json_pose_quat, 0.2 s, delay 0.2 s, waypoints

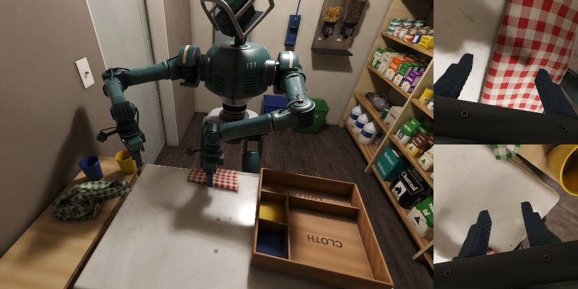R 459 -327 986, -2 0 -100, -70 -71 2, 40. L 407 -49 896, -1 0 -100, -100 1 1, 80. Base. Camera 1021 48 1535, -79 -10 -61, -15 99 2
{"right": {"position": [0.459, -0.327, 0.986], "rotation": [0.005, 0.925, -0.380, -0.007], "gripper": 0.040}, "left": {"position": [0.407, -0.049, 0.896], "rotation": [0.003, 0.703, -0.711, -0.002], "gripper": 0.080}, "base": [0.000, 0.000, 0.000]}

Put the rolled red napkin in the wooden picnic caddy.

{"right": {"position": [0.460, -0.327, 0.985]}, "left": {"position": [0.401, -0.045, 0.868], "rotation": [0.004, 0.703, -0.711, -0.002]}, "base": [0.001, 0.000, 0.000]}
